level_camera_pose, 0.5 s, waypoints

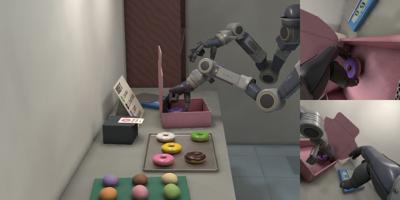R 218 408 2139, -41 89 -20, -80 -46 -39, 80, tips 15 -1 124, 24 94 126, 6 94 125, -10 40 66, -21 39 59. L 97 585 1980, -25 93 -28, 81 3 -59, 61, tips 15 -9 124, 24 -85 126, 6 -84 125, -10 -41 59, -22 -41 53. Base. Camera 618, -1 26 97, 100 2 0
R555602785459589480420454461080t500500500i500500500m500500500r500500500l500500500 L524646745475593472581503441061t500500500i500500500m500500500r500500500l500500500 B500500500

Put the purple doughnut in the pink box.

R555602784459589480420454461080m501500500 L524649748477593470584503445058t500499500 B500501500
